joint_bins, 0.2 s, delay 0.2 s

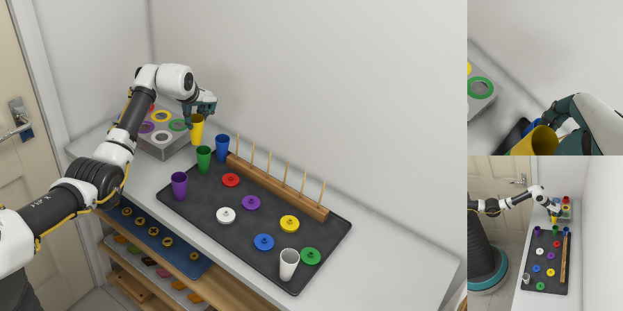R joints 59 2 52 -8 -75 13, 705 -276 1057, 0 0 -100, 97 -26 0, 38, tips 15 20 124, 24 73 125, 6 73 125, -10 42 56, -22 42 51. Torso joints 416. Base. Camera -213 -602 1815, 72 17 -67, 27 -96 5

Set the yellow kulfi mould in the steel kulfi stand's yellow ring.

127 128 130 128 127 128 61 128 128 128 128 128 128 128 128 128 128 128 128 128 128 128 128 153 126 141
